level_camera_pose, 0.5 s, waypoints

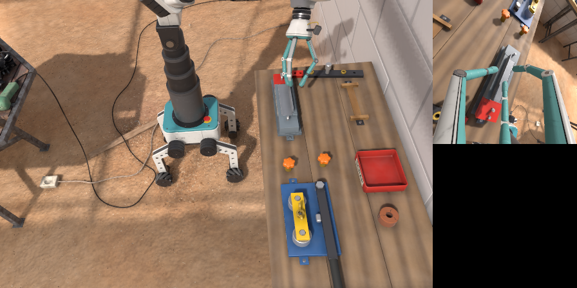R 164 905 918, -15 76 -63, -99 -15 5, 39, tips 0 -25 199, 24 13 199, -22 13 200. Base. Camera 1865, -9 80 60, 99 11 0
R541726479485576437401485505039t500500500i500500500m500500500 B500500500

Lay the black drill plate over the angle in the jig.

R558718495499593463402492482039i498499500
